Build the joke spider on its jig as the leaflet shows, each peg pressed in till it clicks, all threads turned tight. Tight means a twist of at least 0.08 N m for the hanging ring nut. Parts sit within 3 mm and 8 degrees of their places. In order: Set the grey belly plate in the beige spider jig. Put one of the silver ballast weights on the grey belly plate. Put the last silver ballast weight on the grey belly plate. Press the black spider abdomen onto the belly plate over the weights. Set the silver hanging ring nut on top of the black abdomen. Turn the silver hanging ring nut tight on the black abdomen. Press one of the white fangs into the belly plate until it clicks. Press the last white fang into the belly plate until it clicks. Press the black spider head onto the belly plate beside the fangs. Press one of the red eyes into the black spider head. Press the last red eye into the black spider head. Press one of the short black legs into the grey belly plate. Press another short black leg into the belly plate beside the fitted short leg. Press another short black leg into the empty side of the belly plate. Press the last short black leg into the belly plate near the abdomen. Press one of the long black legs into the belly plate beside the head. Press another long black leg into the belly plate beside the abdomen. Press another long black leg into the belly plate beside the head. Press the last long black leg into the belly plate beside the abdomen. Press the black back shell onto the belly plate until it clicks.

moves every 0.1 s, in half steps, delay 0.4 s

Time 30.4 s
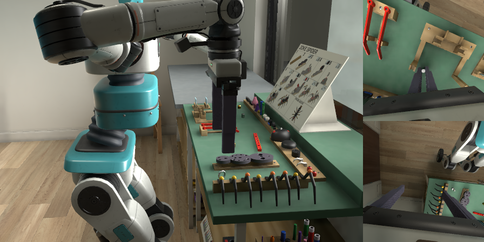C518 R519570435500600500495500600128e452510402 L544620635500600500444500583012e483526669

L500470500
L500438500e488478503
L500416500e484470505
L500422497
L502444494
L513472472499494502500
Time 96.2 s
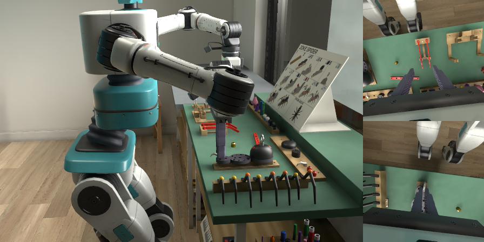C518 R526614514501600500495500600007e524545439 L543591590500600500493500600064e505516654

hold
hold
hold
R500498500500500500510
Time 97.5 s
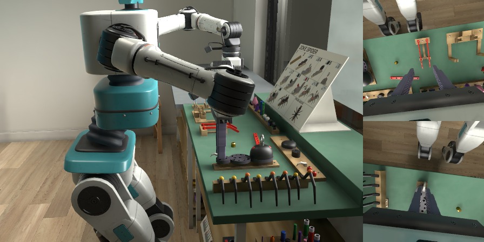C518 R526614514500600500495500600015e524544439 L543592590500600500493500600064e505516654

R564494460500500500506
R589500446500500497500
R607500444
R615500455501498496500
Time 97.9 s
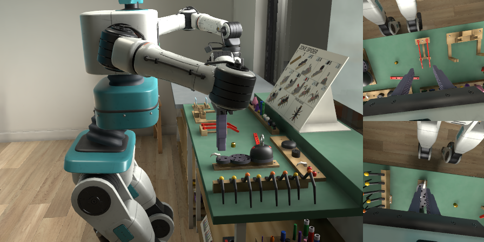C518 R528606512501600500495500600015e523540436 L543592590500600500493500600064e505516654

R617500469
R618500487499500494500
R621500507499500494500
R624500523
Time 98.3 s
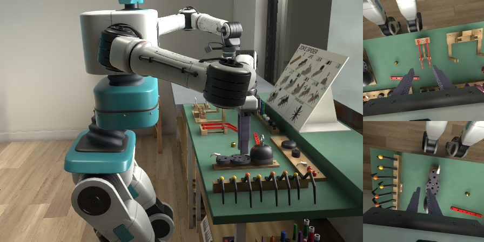C518 R546606502501600500495500600021e520538431 L543591590500600500493500600064e505516654

R615502532501498496500
R594510534499498494500
R563516526499500494500
R531518515
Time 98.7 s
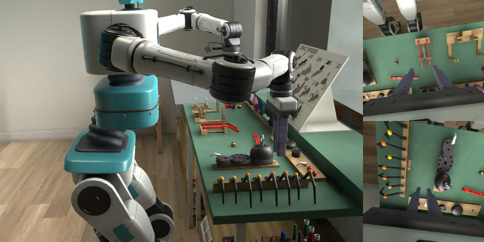C518 R571606499503600500494500600021e525537438 L543592590500600500493500600064e505516654

R511518505
R502516504
R500512503
R499508502
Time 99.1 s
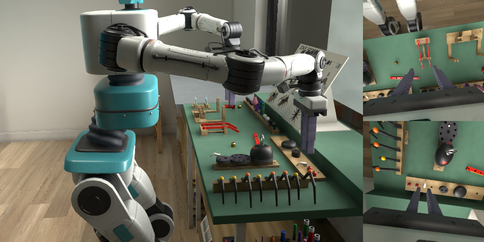C518 R592608505505600500493500600021e532537454 L543592590500600500493500600064e505516654

R500506500
hold
R500500500
hold
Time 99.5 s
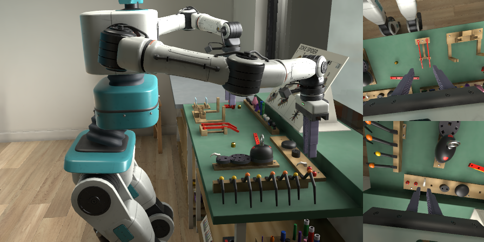C518 R593611505506600500493500600021e532539456 L543592590500600500493500600064e505516654

hold
R500506500500500503500
R500516500499500504500
R500526500499500504500
R499530502
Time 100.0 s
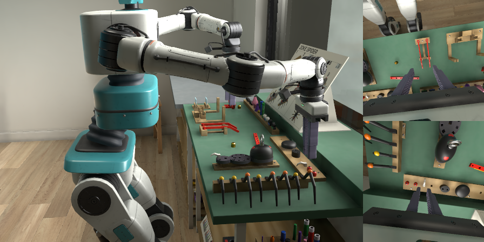C518 R593612505506600500493500600021e532539456 L543592590500600500493500600064e505516654

R499522502
R500510500500500500478
hold
hold
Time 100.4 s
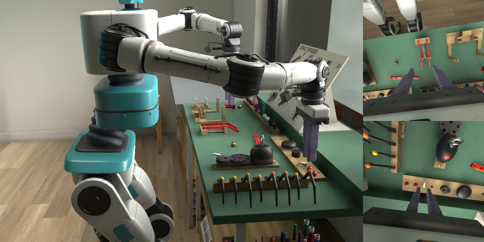C518 R593615505503600500494500600021e533540458 L543592590500600500493500600064e505516654

hold
R500500500
hold
R500498500
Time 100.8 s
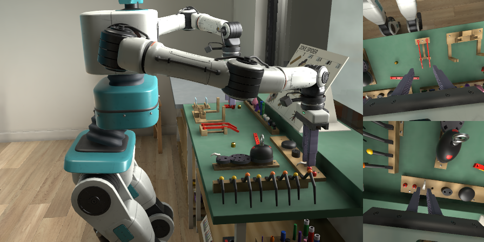C518 R593618505503600500493500600021e533542459 L543592590500600500493500600064e505516654

R500488500
R500472500
R494448498
R481432496
R447444488500500503500
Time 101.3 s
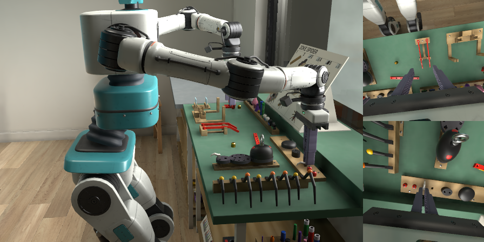C518 R593617505503600500493500600007e533541458 L543592590500600500493500600064e505516654

R412472481
R391490480
R377498485
R372502496499500504500
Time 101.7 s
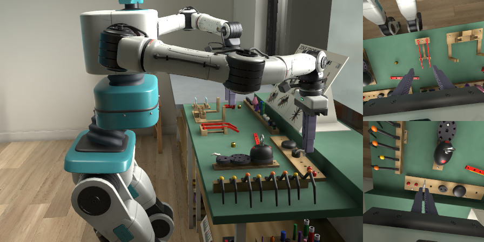C518 R590606505504600500493500600007e533537455 L543592590500600500493500600064e505516654

R373504509
R374504520
R377502529501500506500
R387506534
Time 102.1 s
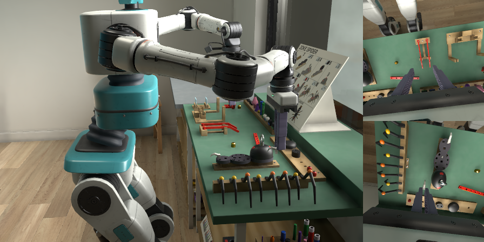C518 R566603501504600500494500600007e525536438 L543592590500600500493500600064e505516654

R405512532499500504500
R442518522
R475522511
R492520504
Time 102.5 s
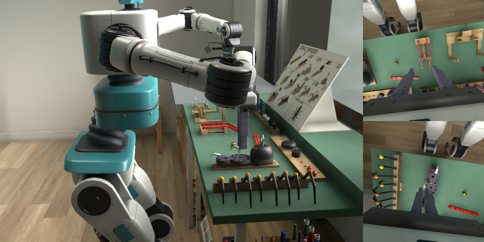C518 R539603506502600500493500600007e521538432 L543592590500600500493500600064e505516655

R499516502
R499512502
R500508500
hold
